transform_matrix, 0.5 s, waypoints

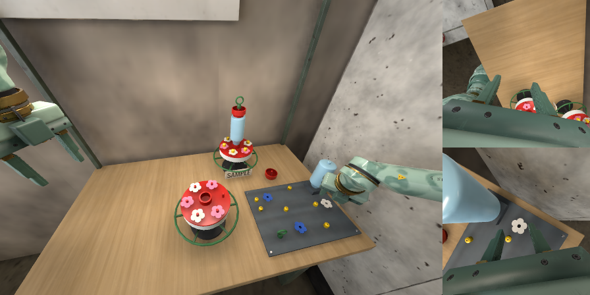R 478 -405 64, 30 -22 -93, -59 -81 0, 48. L 378 339 317, 1 0 -100, 95 -32 1, 60. Base. Head 0 38. Camera 160 0 540, 79 0 -61, 0 -100 0
right matrix: 0.751 -0.586 0.305 0.478 -0.542 -0.811 -0.221 -0.405 0.376 0.000 -0.927 0.064; gripper: 0.048
left matrix: 0.315 0.949 0.012 0.378 0.949 -0.315 -0.002 0.339 0.002 0.012 -1.000 0.317; gripper: 0.060
base: 0.000 0.000 0.000
head: 0.000 0.661

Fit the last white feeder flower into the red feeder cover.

right matrix: 0.758 -0.571 0.315 0.480 -0.526 -0.821 -0.221 -0.413 0.384 0.002 -0.923 0.046
left matrix: 0.315 0.949 0.012 0.379 0.949 -0.315 -0.001 0.339 0.003 0.012 -1.000 0.317
head: -0.003 0.661
